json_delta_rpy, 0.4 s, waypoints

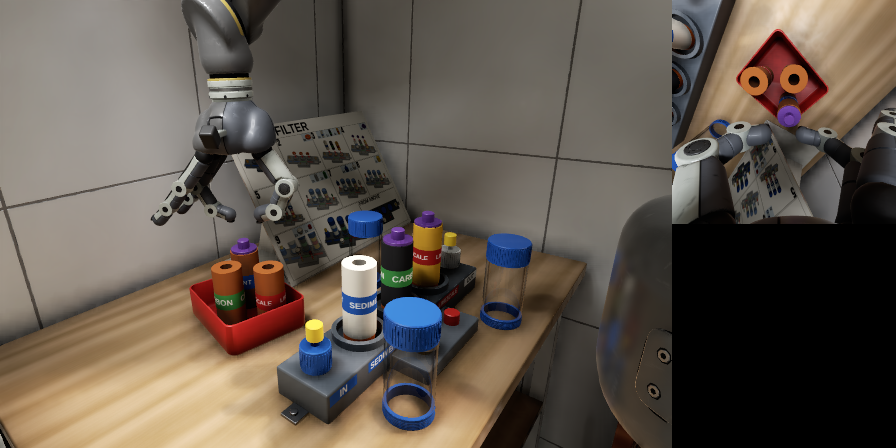R 664 259 871, -1 0 -100, 47 89 -1, 29, tips 0 -28 158, 30 122 159, 0 25 160, -30 121 161. Camera 41 310 1081, 90 -28 -34, -31 -95 -3

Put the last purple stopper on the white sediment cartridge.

{"arm": {"position": {"x": 7.9, "y": 8.4, "z": -14.0}, "rotation": {"roll": 0.3, "pitch": -0.8, "yaw": 1.3}, "thumb": {"thumb_x": 0.0, "thumb_y": -0.3, "thumb_z": 0.2}, "index": {"index_x": 0.0, "index_y": 2.5, "index_z": -2.4}, "middle": {"middle_x": 0.0, "middle_y": -0.2, "middle_z": 0.1}, "ring": {"ring_x": 0.0, "ring_y": 2.3, "ring_z": -2.4}}}
